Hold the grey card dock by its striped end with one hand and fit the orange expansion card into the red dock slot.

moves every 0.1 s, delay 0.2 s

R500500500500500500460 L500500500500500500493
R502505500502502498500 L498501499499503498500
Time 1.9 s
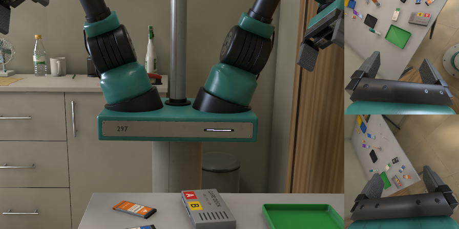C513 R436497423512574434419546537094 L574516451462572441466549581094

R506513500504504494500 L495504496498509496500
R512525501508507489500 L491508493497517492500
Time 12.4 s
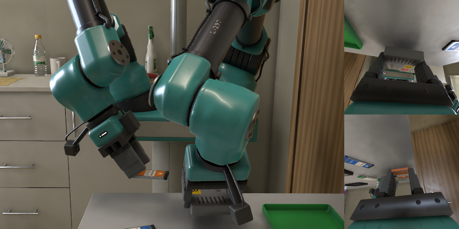C513 R487568432557582493512500599033 L516572411497587550400501494069

L496497500500507500500
L498498500501503500500
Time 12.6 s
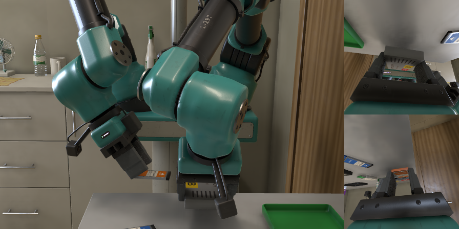C513 R487568432557582493512500599033 L514570411502587550400500505069

hold
L500500500
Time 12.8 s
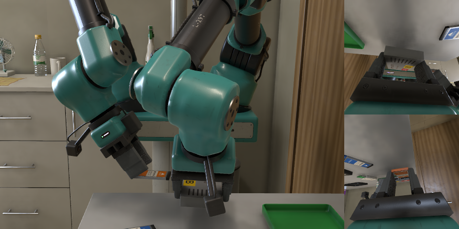C513 R487568432557582493512500599033 L514570411504587550400499510069

hold
hold
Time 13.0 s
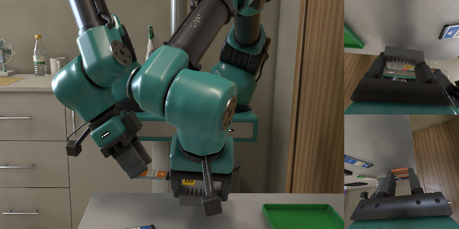C513 R487568432557582493512500599033 L513570411505586550401499511069

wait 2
R505500500
R510500500501500501500
R511500500
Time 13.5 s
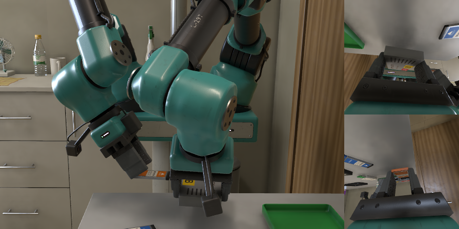C513 R487568432557582493512500599033 L513570411505586550401499511069

R509499500
R505499500
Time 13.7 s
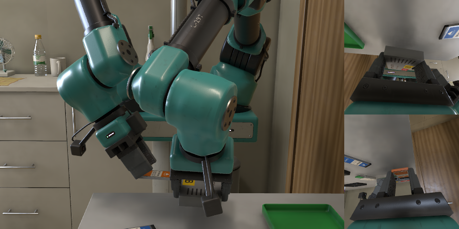C513 R490568432556582493512500599033 L513570411505586550401499511069

R502500500
hold
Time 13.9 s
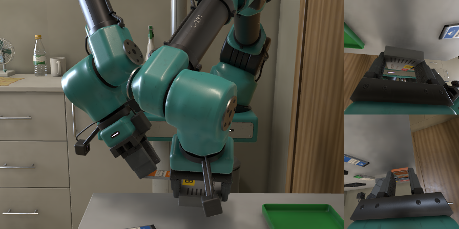C513 R492568432556582493512500599033 L513570411505586550401499511069

hold
hold
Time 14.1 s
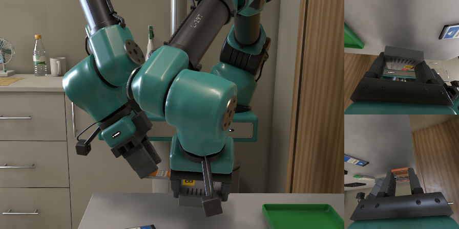C513 R492568432556582493512500599033 L513570411505586550401499511069

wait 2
R501500500
R502500500500499501500
R503500499
R504500499
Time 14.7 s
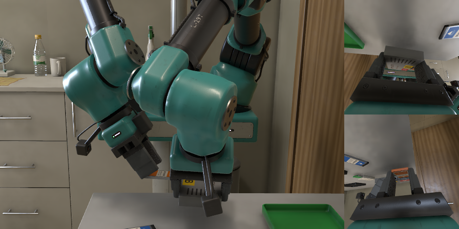C513 R492568432556582493512500599033 L513570411505586550401499511069

R505500500
R506500500
